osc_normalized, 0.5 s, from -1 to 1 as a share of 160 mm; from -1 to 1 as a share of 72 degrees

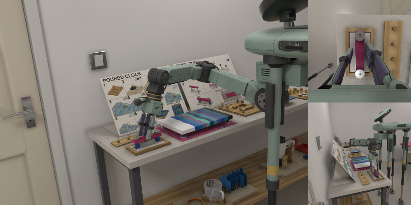R 454 509 60, 0 35 -94, 100 0 0, 36. Base. Camera -660 1100 539, 83 -48 -26, -52 -85 -9

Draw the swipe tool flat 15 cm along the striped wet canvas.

[0.001, -0.001, -0.063, 0.000, 0.000, 0.000, 0.40, 0.000, 0.000, 0.000]
